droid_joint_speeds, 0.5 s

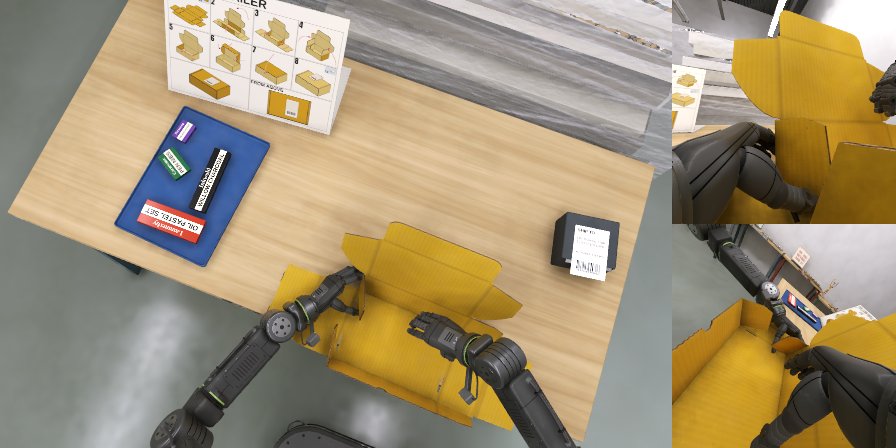R joints 52 34 -56 102 75 -68 -21, 490 -41 904, 0 4 -100, 26 97 3, 81, tips 13 -10 103, 18 89 104, 4 89 105, -11 90 102, -24 88 86. L joints 8 30 -22 91 98 -19 -23, 547 130 822, 30 -79 -54, -90 -4 -43, 70, tips 25 -1 105, 17 -85 105, 3 -81 105, -11 -81 102, -23 -82 89. Torso joints 711. Base. Camera 311 114 2165, 26 9 -96, 36 -93 1

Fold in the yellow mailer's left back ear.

[-0.30, 0.51, 0.23, 0.48, 0.01, 0.28, 0.66, 0.00, 0.000, 0.000, 0.000, 0.000, 0.000, 0.000, 0.000, 0.000, 0.000, 0.000, 0.000, 0.000, 0.000, 0.000, 0.000, 0.00, 0.00, 0.00, -0.01, 0.01, 0.00, -0.01, 0.05, -0.012, -0.020, 0.000, 0.000, 0.000, 0.000, 0.000, 0.000, 0.000, 0.000, 0.000, 0.000, 0.000, 0.000, 0.000, 0.001, 0.000, 0.000, 0.000]
